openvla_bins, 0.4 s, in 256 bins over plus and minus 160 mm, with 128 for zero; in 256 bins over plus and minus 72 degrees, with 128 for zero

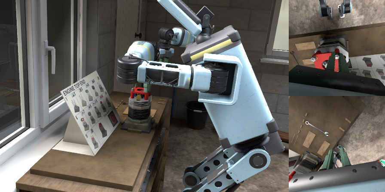R 114 -167 1905, -6 95 31, 79 -14 59, 22. L 14 -31 1578, -7 95 29, -52 21 -83, 12. Base. Camera 665, 7 -95 -29

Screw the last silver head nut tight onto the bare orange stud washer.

128 128 128 128 128 128 51 128 128 128 128 129 128 63 128 128 128
